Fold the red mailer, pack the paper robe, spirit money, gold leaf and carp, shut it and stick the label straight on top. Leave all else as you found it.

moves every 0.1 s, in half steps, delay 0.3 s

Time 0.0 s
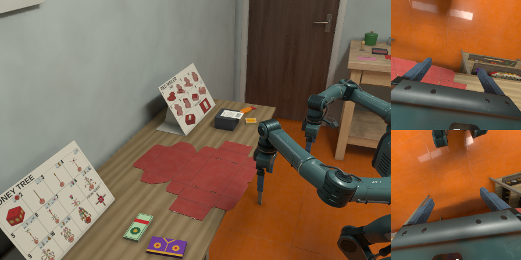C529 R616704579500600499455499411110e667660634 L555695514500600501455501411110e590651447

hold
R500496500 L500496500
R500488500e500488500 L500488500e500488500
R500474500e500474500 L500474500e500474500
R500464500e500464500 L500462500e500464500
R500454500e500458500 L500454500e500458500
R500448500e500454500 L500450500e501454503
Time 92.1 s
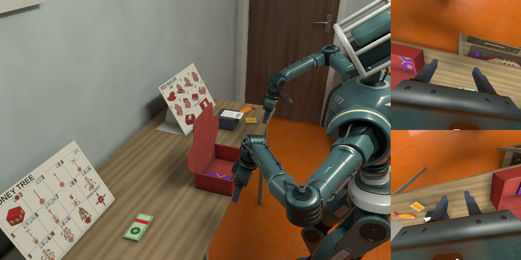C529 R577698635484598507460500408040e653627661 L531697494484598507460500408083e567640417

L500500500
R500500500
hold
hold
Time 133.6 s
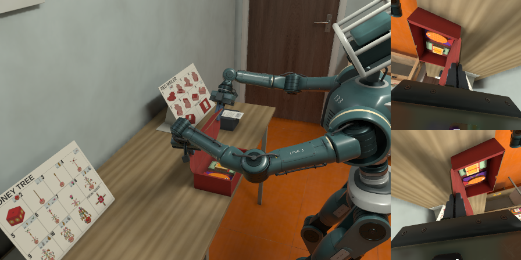C529 R518688621466582455580500439002e612656642 L490688553509582556401500515002e539653470

R511500481500548504500 L520500505503452502500
R509500480498548503500 L519500507503454502500
R507500481498546503500 L518500508503454502500
R505500480498546503500 L519502511503454502500
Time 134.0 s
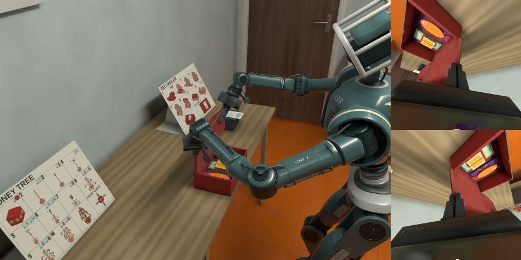C529 R520688619449581472551502414002e622660647 L493688553485581556403498477002e542656459

R505502480499546506500 L518502513505454503500
R503502479499546506500 L518502513506454501500e499510518
R502502478497546505500 L518502513506454501500e496510526
R501502479497546505500 L517502515506454501500
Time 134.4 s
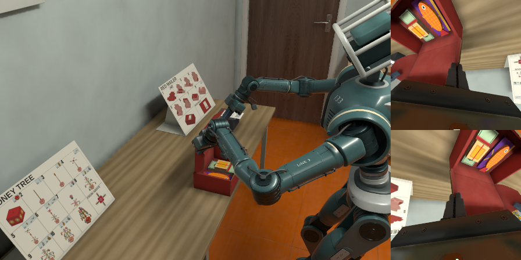C529 R522688615440579493516503401002e623663647 L497688554463579549418497443002e543658458

R501502479497546505500e470512473 L514504515506456501500
R499502478498544508500 L514504515508456502500
R499502478498544508500 L514504515509456505500
R510510478502532517500 L523510509511466513500
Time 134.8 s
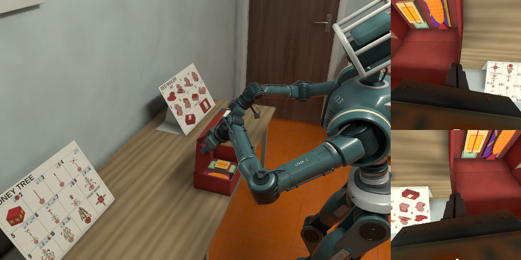C529 R523689612438577515478502402002e618666641 L500688556446577535445498417002e543661465

R527518479511512532500 L534520497515486530500
R535526479518502541500 L543528490517500542500
R535530479519500543500 L541532489518504545500e531542460
R534536481521498543500 L538538490518504545500e534540466
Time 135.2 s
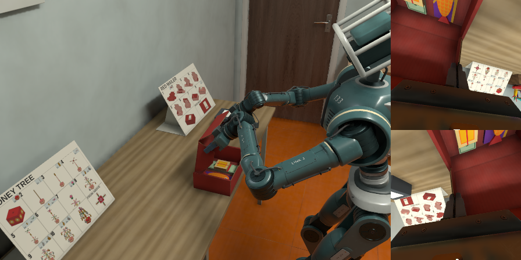C529 R525690608436569534451498413002e618673637 L504690557431569522472502404002e545667470

R532538482522496541500 L536540491516504544500
R528540484522494541500e545532494 L531542490514506543500
R526544487524492542500e538530490 L528546491512508547500
R523548488525492540500e531530483 L524550491512508547500
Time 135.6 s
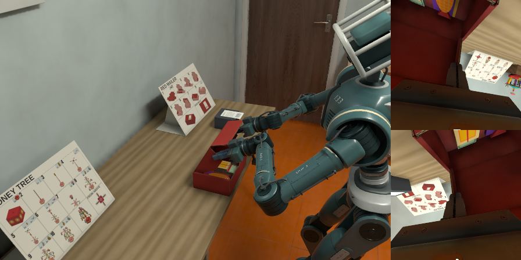C529 R533697605418538543452494412002e631682637 L512697554412538530470506405002e553677462

R519550491525494540500e517528475 L520550493512506547500
R512534491519494527500e508518482 L514534496506506534500
R502506497507496500500 L504506500496504507500
R494484499498496483500 L497484505489502487500
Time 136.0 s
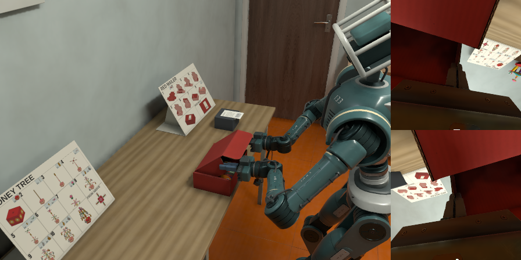C529 R539707603410502543457495410002e637688633 L517707551407503536464505407002e560685460

R492476502494496478500 L492476505488502481500
R493482500496498484500 L495482504490502485500
hold
R497498498
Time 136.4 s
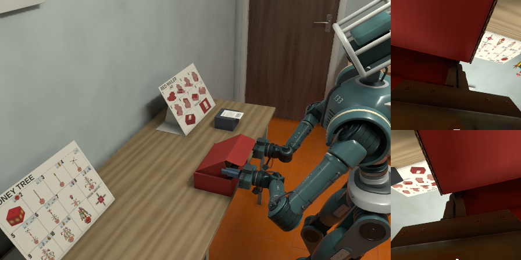C529 R540707603409501541459497409002e638687635 L518707550407502537463503407002e559683458

R497500498503498499500
hold
hold
L500500504499502502540
L500500504499502502540
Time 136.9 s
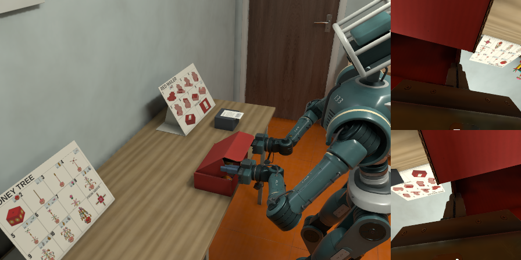C529 R539705603409507540459498409002e638686636 L517705550408507537463502407002e559682457

L498500503499502502540
L497502501499500502540
L497502498499500502540
L498500499498500499540
L498500499500500500540
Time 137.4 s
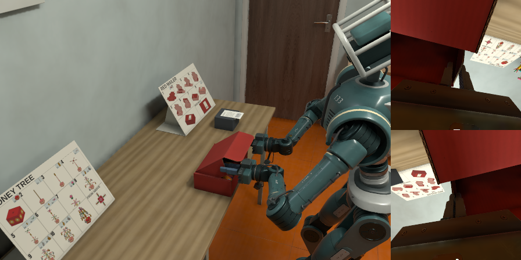C529 R539705603409507540460498408002e638686636 L517705551408507538462502408025e558682458

L500500500500500500532
hold
hold
hold
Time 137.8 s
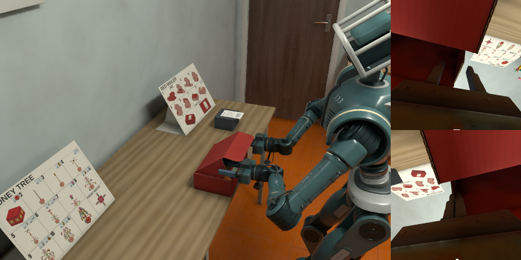C529 R539705603409508540460499408002e638686636 L517705551408507539461502408061e558682457

hold
L516498493
L543496481e508502486
L559490467497502498500e510496471
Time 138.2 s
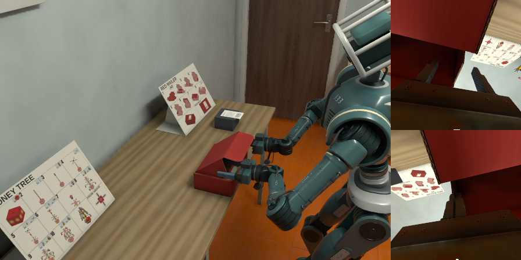C529 R539705603409507540460499408002e638686636 L517705551408507539462502408079e558682457

L552480454493504496500e508484451
L533470440483510490500e500456428
L508454431470520484500e494416404
L496450447463526483500e489400412
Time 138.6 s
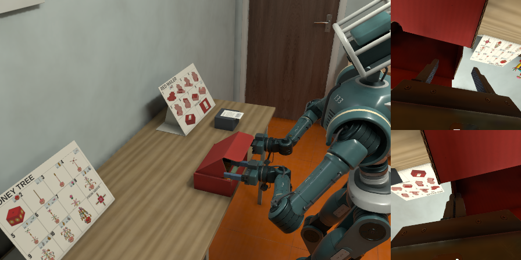C529 R539705603408507540460499408002e638686636 L527704545409509539460500408079e560681451

L498458483460528486500
L503470515461536487500
L505476531464548486500
L506478536463544488500
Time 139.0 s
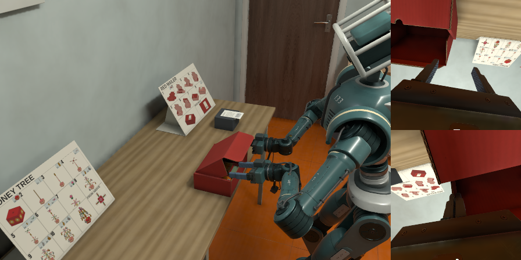C529 R539705603409507540460499408002e638686636 L529694533418529549446485417079e558662434

L507478539456526492500
L511480541450520494500e439456573
L510482538452524490500
L508480537455530490500
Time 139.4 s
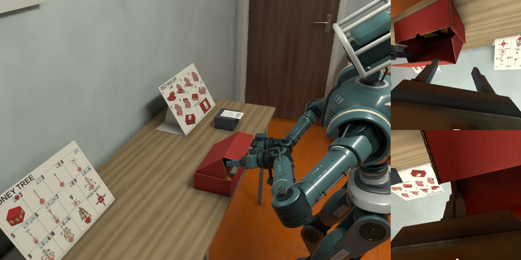C529 R539705603409507540460499408002e638686636 L530689540438552559422470445079e551650436

L509480536458532489500
L509480536458532489500
L509478536458532489500
L510478538459532487500
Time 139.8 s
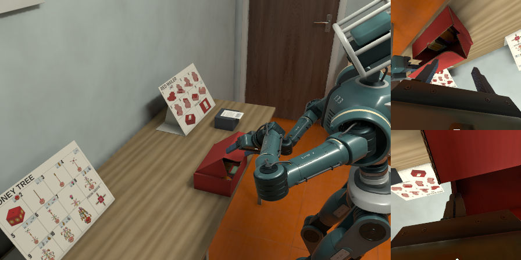C529 R539705603409507540460499408002e638686636 L533684549453574547412460475079e541639451

L511480541459532487500
L512482551458532489500
L512486567458532489500
L517498586467524490500
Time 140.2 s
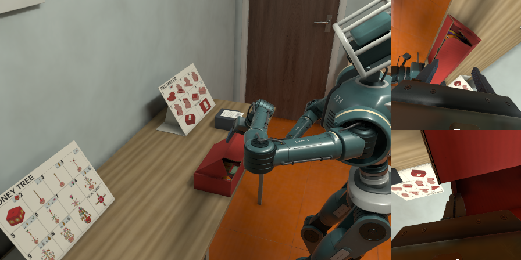C529 R539705603409507540460499408002e638686636 L535679557470590530407466510079e536629469

L519514602481514493500
L519528606493506496500e529508617
L516538600499500497500
L511546572
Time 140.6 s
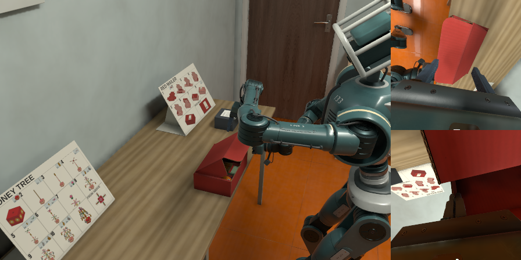C529 R539705603409507540460499408002e638686636 L538678574482598509409480537079e539625498

L505554535502500501500
L498544511
L497522501
hold
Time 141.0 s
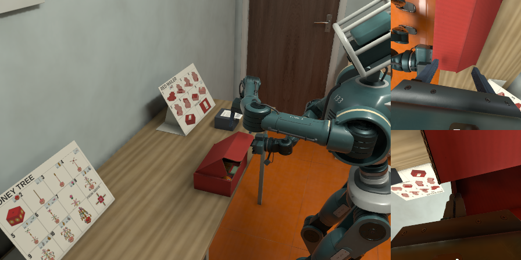C529 R539705603409507540460499408002e638686636 L542686592484599506409483539079e544630514

hold
hold
R500500500500500500526
hold
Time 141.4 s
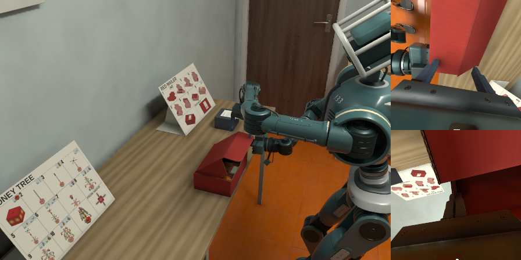C529 R539705603409507540460499408002e638686636 L542691593484598507410483539079e544632514

hold
hold
hold
hold
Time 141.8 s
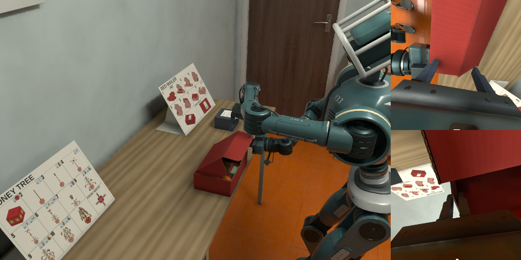C529 R539705603409507540460499408022e638686636 L542691593484598507410482539079e544632514

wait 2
R515498495
R541496482
R563496476497500501500e529504506
R569494481494500499500e535500511
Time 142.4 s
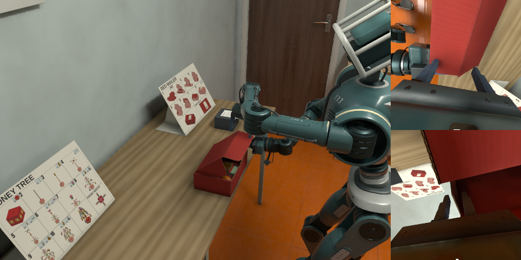C529 R540705603409507540460499408028e639686636 L542691593484598507409483539079e544632514

R563496503482496494500e547484527
R552496533465492489500e560456552
R543496553454490484500e568430566
R541498557452490483500e572414563
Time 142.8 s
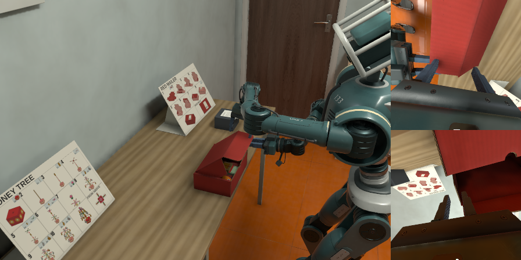C529 R554704600408512538461493408028e647685640 L542691593484598507409483539079e544632514

R537498556452490483500e571402556
R526498555453488482500e565396547
R503504550458484477500
R470512547461480472500
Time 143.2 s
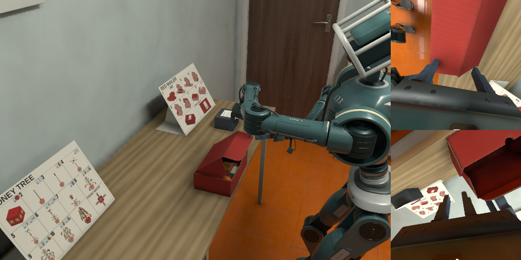C529 R563704611409534522466465413028e663667653 L542691593484598507410482539079e544632514

R451510541468480476500
R451506529476482481500
R454506519483484485500e457474510
R455508518486486485500
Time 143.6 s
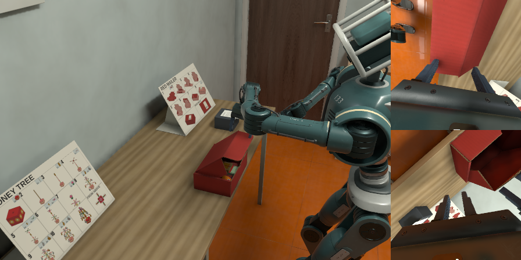C529 R559705622415553497469446422028e667651659 L542691593484598507410483539080e544632514

R458508517486488485500
R464506514488490488500
R472506512492490490500
R476506514493492491500
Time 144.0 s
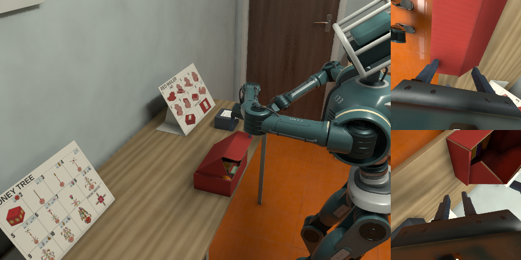C529 R549707626423561481471440425028e656645661 L542691593484598507409483539079e544632514

R476504514493494491500
R474504513493494491500
R475504511492492490500
R475506511492490490500
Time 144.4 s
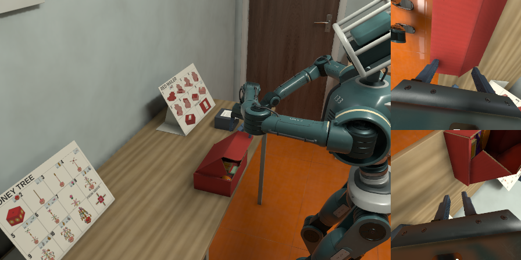C529 R543708629429564473472438427028e647639661 L542691593484598507409482539079e544632514

R461508514488488488500
R445512519486486485500
R435516520482484483500
R427524510487488487500
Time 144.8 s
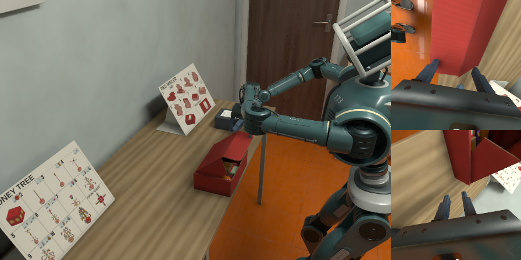C529 R536709632436567463472434430028e640644659 L542691593484598507410482539079e544632514

R421534500492494493500
R420540486
R420544462503506502500
R427540439506508506500
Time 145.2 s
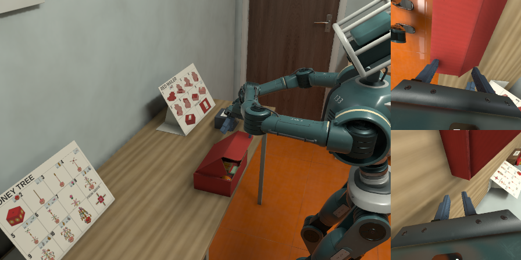C529 R520714634447568449473429435028e619654648 L542691593484598507409483539079e544632514

R443530415502504504500
R462516419e466506464
R482508455
hold
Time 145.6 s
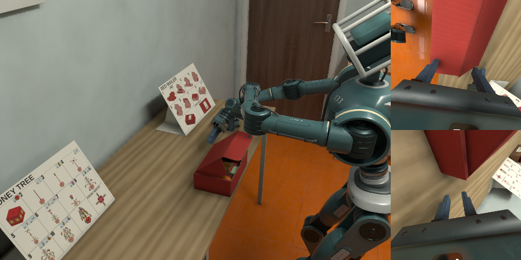C529 R504722620444567451473429435028e605660633 L542691593484598507409483539079e544632514

R501500503500500500500
hold
hold
R506500494 L495520497
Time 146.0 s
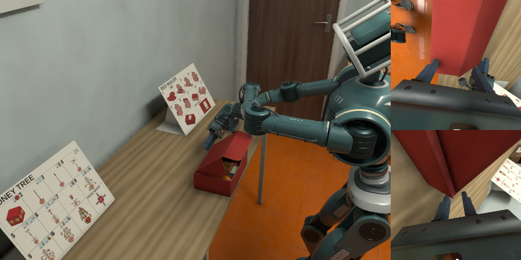C529 R502723614444567451472429435028e603660631 L542691593484598507410483539079e544632514

R512500488 L488540497
R515500486 L481546501
R515500486498498499500 L477542507
L471540511
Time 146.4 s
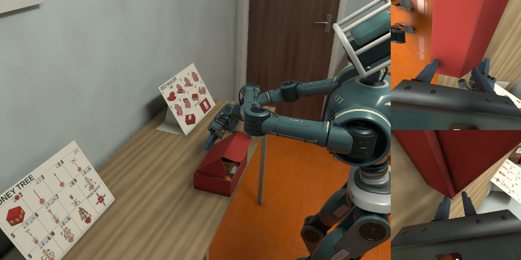C529 R504723613444567451472430435028e604659633 L541695592484598507409483539080e544634513

L467538513
L473538510e509512517
L484542507e508514514
L501540498
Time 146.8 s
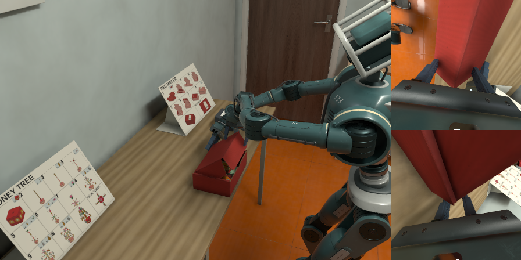C529 R505723612445567451472429435028e606659635 L535704594485599507409483539080e546639516

L518534492
L516524493500502500500
R501502498
L505508499
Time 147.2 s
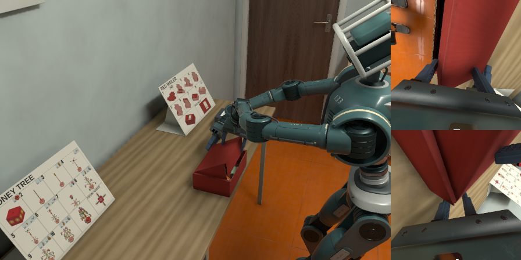C529 R505723611445567450473429435028e606659635 L535711594483598508410482539082e546642516

hold
L505506499498500496528
L512504495494500490500
L520504493493500484500
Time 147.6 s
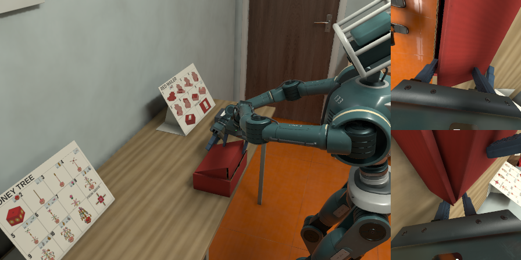C529 R506723611445567450472429435028e606659635 L535712594483598508410481539081e546643516

L520502493494500483500
L520504493493500484500
L516516493495500488500
L512526495
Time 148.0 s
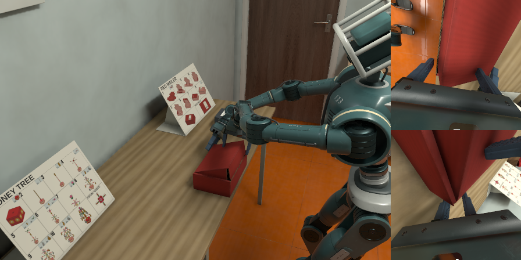C529 R506723611445567450473429435028e606659635 L538712593490599505409489539109e547643517

L509530496
L506526497
L505524499
L505522499
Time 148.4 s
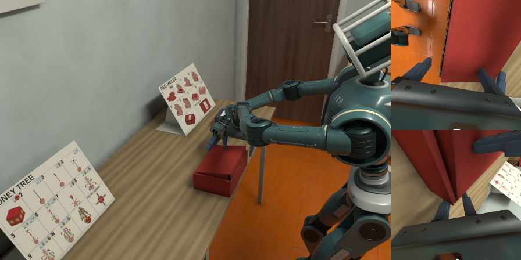C529 R506723611445567450472429435028e606659635 L540716592494600503408494539110e547646517

L505514499
hold
hold
R500478528500500500503 L505474499498500496460
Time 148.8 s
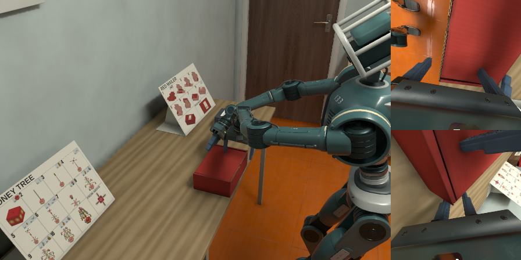C529 R506723611445567450472429435028e606659635 L540719592494600503408493539110e548648517

R503456558501500498500 L505440496498498496460
R511446572506498501500 L496426484500486496460e481458477
R519450569514496504500 L487438467504470498460
R531460565531490507500 L475460453505454499460
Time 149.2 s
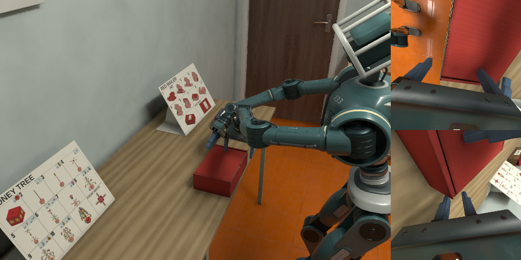C529 R506718618445567451472430435031e607657638 L540713592494600503408494539098e547645516

R544472556548486510500e549442554 L468480444507444500460
R552476554556484512500e555434553 L466488440507440500460
R555476553557482513500e555438544 L465490438507438500468
R554476555557482513500e556438535 L465490438509438501500
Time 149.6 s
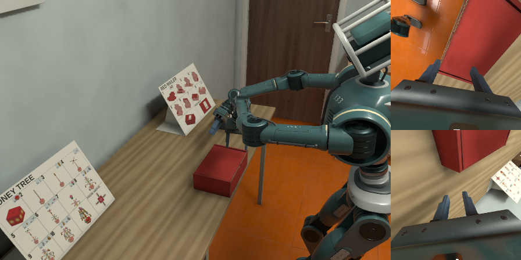C529 R513709632444575464480446418031e615647648 L535703582494600505400493507062e541640505

R554476555557482513500 L465490438509438501500
R552480554558482511500 L465492438507438500500
R552486554558482511500 L465492438507440500500
R552490554557482513500 L463490437507440500500e497494438
